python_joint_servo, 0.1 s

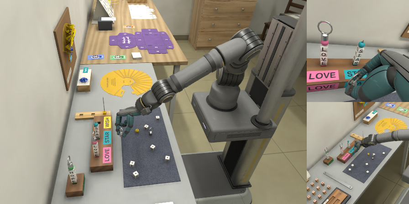R joints -76 35 -56 104 5 18 77, 546 228 82, 27 38 -89, 81 -59 -1, 4, tips 13 27 105, 13 49 106, 5 37 57. Torso joints 458. Camera 546 812 665, -15 -78 -60, -99 15 5
arm.servo_j([-1.328, 0.619, -0.970, 1.807, 0.096, 0.309, 1.343])
arm.gripper.move(0.004)
arm.move_thumb(0.013, 0.027, 0.105)
arm.move_index(0.013, 0.049, 0.106)
arm.move_middle(0.005, 0.037, 0.057)
torso.move(0.458)

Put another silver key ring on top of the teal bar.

arm.servo_j([-0.926, 0.450, -0.599, 1.782, 0.105, 0.224, 0.954])
arm.gripper.move(0.000)
arm.move_thumb(0.013, 0.032, 0.103)
arm.move_index(0.014, 0.044, 0.105)
arm.move_middle(0.005, 0.037, 0.058)
